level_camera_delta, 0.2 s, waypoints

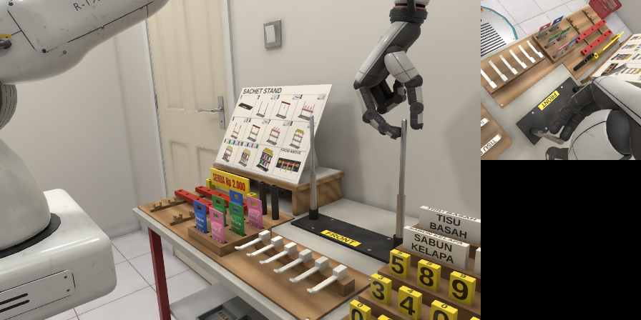R 315 105 678, 33 91 -26, -71 42 56, 19, tips 21 46 177, 34 87 178, 9 87 178, -14 57 94, -31 55 85. Base. Camera 376, -1 22 97, 100 7 0

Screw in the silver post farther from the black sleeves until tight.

R499500500500500500488t500506500i500494500m500494500r500500499l500501500 B500500500
